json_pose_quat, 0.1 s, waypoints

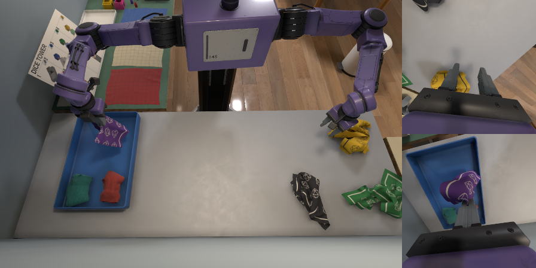R 358 -505 1050, 1 -1 -100, 8 100 -1, 3. L 408 415 932, 0 0 -100, -92 -38 0, 45. Base. Camera 766 -151 1757, -42 2 -91, 8 100 -1
{"right": {"position": [0.358, -0.505, 1.050], "rotation": [0.003, 0.038, 0.999, -0.006], "gripper": 0.003}, "left": {"position": [0.408, 0.415, 0.932], "rotation": [0.000, 0.831, -0.556, 0.002], "gripper": 0.045}, "base": [0.000, 0.000, 0.000]}

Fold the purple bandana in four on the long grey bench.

{"right": {"position": [0.361, -0.463, 1.055], "rotation": [0.000, 0.037, 0.999, 0.001], "gripper": 0.002}, "left": {"position": [0.407, 0.415, 0.933], "rotation": [-0.001, 0.833, -0.554, 0.002]}}
